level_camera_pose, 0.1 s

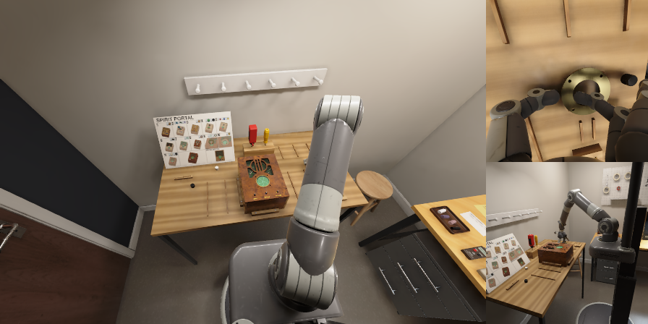R 445 809 637, 14 98 13, 99 -14 -3, 24, tips 0 -25 158, 30 125 157, 0 23 160, -30 125 157. Base. Head -5 50. Camera 823, 0 77 64, 100 0 0
R611702409514598513599486497024t500500500i500500500m500500500r500500500 B500500500 E500500

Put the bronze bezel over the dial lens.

R611702409514598514599486498025t500499500
